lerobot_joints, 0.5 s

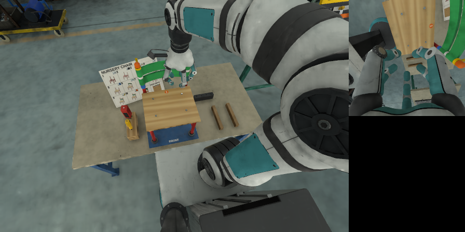R joints -10 -10 123 0 67 77, 420 66 556, 1 -1 -100, 40 -91 1, 51, tips 0 -34 147, 31 -10 147, 20 27 147, -19 27 147, -31 -10 147. Torso joints 804. Base. Head -12 62. Camera 4 174 1031, 46 -10 -88, -21 -98 0
{"j1.pos": -10.4, "j2.pos": -10.3, "j3.pos": 122.7, "j4.pos": -0.3, "j5.pos": 67.2, "j6.pos": 76.7, "grip.pos": 32, "thumb_x.pos": 0.0, "thumb_y.pos": -34.1, "thumb_z.pos": 146.6, "index_x.pos": 31.0, "index_y.pos": -10.1, "index_z.pos": 147.0, "middle_x.pos": 19.6, "middle_y.pos": 26.8, "middle_z.pos": 146.7, "ring_x.pos": -19.3, "ring_y.pos": 26.7, "ring_z.pos": 146.6, "little_x.pos": -31.1, "little_y.pos": -10.2, "little_z.pos": 146.6, "t1.pos": 804.2, "forward.pos": 0.0, "left.pos": 0.0, "turn_left.pos": 0.0, "pan.pos": -12.1, "tilt.pos": 62.0}

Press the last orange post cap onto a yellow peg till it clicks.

{"j1.pos": -12.6, "j2.pos": -13.5, "j3.pos": 125.8, "j4.pos": 0.0, "j5.pos": 67.7, "j6.pos": 78.8, "grip.pos": 44, "thumb_x.pos": 0.0, "thumb_y.pos": -43.1, "thumb_z.pos": 146.6, "index_x.pos": 41.0, "index_y.pos": -13.1, "index_z.pos": 147.0, "middle_x.pos": 25.6, "middle_y.pos": 34.8, "middle_z.pos": 146.7, "ring_x.pos": -25.3, "ring_y.pos": 34.7, "ring_z.pos": 146.6, "little_x.pos": -41.1, "little_y.pos": -13.2, "little_z.pos": 146.6, "t1.pos": 804.2, "forward.pos": 0.1, "left.pos": -0.1, "turn_left.pos": 0.0, "pan.pos": -11.9, "tilt.pos": 62.0}
